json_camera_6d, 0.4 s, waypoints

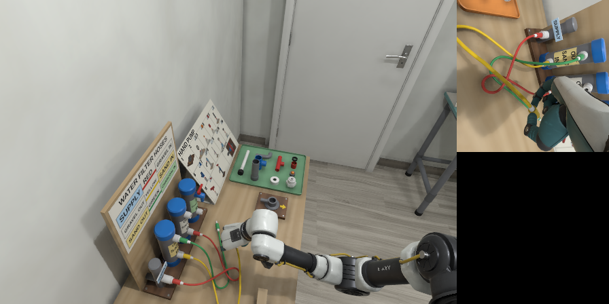R 27 318 978, 12 39 91, -97 24 2, 3, tips 17 35 106, 20 60 108, 7 46 63, -10 43 56, -22 42 51. Base. Camera 1001, -1 -74 -67
{"arm": {"position": [0.027, 0.318, 0.978], "rotation": [0.212, 0.889, -0.406, -0.970, 0.243, 0.024], "gripper": 0.003, "thumb": [0.017, 0.035, 0.106], "index": [0.020, 0.060, 0.108], "middle": [0.007, 0.046, 0.063], "ring": [-0.010, 0.043, 0.056], "little": [-0.022, 0.042, 0.051]}, "base": [0.000, 0.000, 0.000]}

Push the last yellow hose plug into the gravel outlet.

{"arm": {"position": [-0.001, 0.289, 0.979], "rotation": [0.598, 0.787, -0.151, -0.785, 0.537, -0.310], "gripper": 0.000, "thumb": [0.019, 0.049, 0.098], "index": [0.021, 0.044, 0.099], "middle": [0.007, 0.046, 0.063], "ring": [-0.010, 0.043, 0.055], "little": [-0.022, 0.042, 0.051]}, "base": [0.000, 0.000, 0.000]}
